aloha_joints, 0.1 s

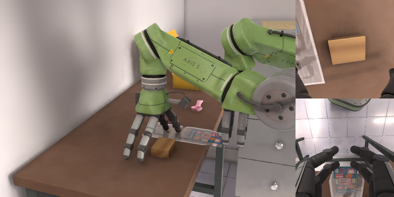R joints -37 -1 65 42 52 -136 -20, 454 89 789, 0 0 -100, -33 94 0, 23, tips 18 -19 147, 18 20 147, -18 20 147, -18 -19 147. L joints 2 23 30 56 54 -148 -23, 591 243 786, -6 9 -99, -21 97 10, 126, tips 18 101 127, 18 -103 128, -18 -103 128, -18 100 130. Torso joints 607. Base. Camera 138 773 1175, 62 -70 -35, -76 -65 -3
[0.044, 0.406, 0.532, 0.978, 0.948, -2.576, -0.393, 1.00, 0.018, 0.101, 0.127, 0.018, -0.103, 0.128, -0.018, -0.103, 0.128, -0.018, 0.100, 0.130, -0.653, -0.009, 1.142, 0.737, 0.900, -2.381, -0.356, 0.18, 0.018, -0.019, 0.147, 0.018, 0.020, 0.147, -0.018, 0.020, 0.147, -0.018, -0.019, 0.147, 0.607, 0.000, 0.000, 0.000]

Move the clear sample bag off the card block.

[0.037, 0.387, 0.547, 0.984, 0.952, -2.588, -0.380, 1.00, 0.018, 0.102, 0.126, 0.018, -0.103, 0.128, -0.018, -0.104, 0.127, -0.018, 0.102, 0.128, -0.658, -0.031, 1.159, 0.747, 0.903, -2.387, -0.347, 0.18, 0.018, -0.019, 0.147, 0.018, 0.019, 0.147, -0.018, 0.020, 0.147, -0.018, -0.020, 0.147, 0.607, 0.000, 0.000, 0.000]
